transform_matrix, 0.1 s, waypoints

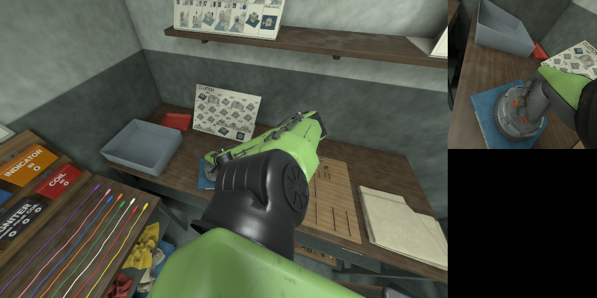R 299 -408 94, 2 0 -100, 86 -50 2, 0, tips 18 35 106, 19 56 108, 7 44 63, -10 42 57. Base. Head -66 52. Camera 80 -69 767, 25 -56 -79, -91 -41 0
matrix: 0.503 0.864 0.021 0.299 0.864 -0.503 -0.002 -0.408 0.009 0.019 -1.000 0.094; gripper: 0.000; thumb: 0.018 0.035 0.106; index: 0.019 0.056 0.108; middle: 0.007 0.044 0.063; ring: -0.010 0.042 0.057
base: 0.000 0.000 0.000
head: -1.153 0.909

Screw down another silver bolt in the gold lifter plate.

matrix: 0.674 0.738 0.027 0.299 0.738 -0.674 -0.018 -0.408 0.005 0.032 -0.999 0.094; thumb: 0.018 0.042 0.103; index: 0.020 0.048 0.104; middle: 0.007 0.045 0.063
head: -1.146 0.909
